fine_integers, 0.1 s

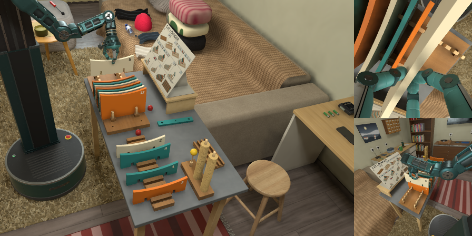R 186 449 1019, 0 -2 -100, -98 18 0, 5, tips 0 -19 152, 6 3 148, -6 3 152. Base. Camera 1645 -232 2014, -57 49 -66, 56 82 11
18577,44920,101861,20086,-23992,235,502,0,-1924,15231,588,340,14837,-554,320,15185,0,0,0

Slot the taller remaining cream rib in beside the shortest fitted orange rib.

17065,45170,97531,19809,-24266,169,680,100,571,13829,-1210,-809,13343,1045,-1079,13887,-17,0,5
